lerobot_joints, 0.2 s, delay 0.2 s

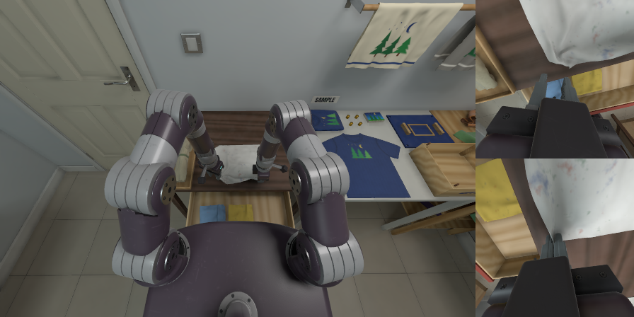R joints -12 53 24 93 1 10 -78, 422 -111 805, -1 0 -100, 100 -1 -1, 5. L joints -11 37 33 98 19 10 -33, 413 105 866, 4 -7 -100, -44 -90 4, 30. Torso joints 771. Base. Head 0 57. Camera 13 0 1633, 54 0 -84, 0 -100 0
{"right_j1.pos": -12.0, "right_j2.pos": 53.5, "right_j3.pos": 23.7, "right_j4.pos": 93.1, "right_j5.pos": 0.7, "right_j6.pos": 10.1, "right_j7.pos": -78.3, "right_grip.pos": 6, "left_j1.pos": -11.3, "left_j2.pos": 36.5, "left_j3.pos": 32.5, "left_j4.pos": 98.1, "left_j5.pos": 18.9, "left_j6.pos": 10.3, "left_j7.pos": -33.1, "left_grip.pos": 32, "t1.pos": 771.0, "forward.pos": 0.0, "left.pos": 0.0, "turn_left.pos": 0.0, "pan.pos": 0.1, "tilt.pos": 57.3}

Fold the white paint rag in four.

{"right_j1.pos": -12.0, "right_j2.pos": 53.5, "right_j3.pos": 23.7, "right_j4.pos": 93.0, "right_j5.pos": 0.7, "right_j6.pos": 10.1, "right_j7.pos": -78.3, "right_grip.pos": 0, "left_j1.pos": -8.9, "left_j2.pos": 31.8, "left_j3.pos": 42.1, "left_j4.pos": 91.2, "left_j5.pos": 26.7, "left_j6.pos": 12.7, "left_j7.pos": -61.2, "left_grip.pos": 32, "t1.pos": 771.0, "forward.pos": -0.1, "left.pos": 0.0, "turn_left.pos": 0.0, "pan.pos": 0.1, "tilt.pos": 57.3}
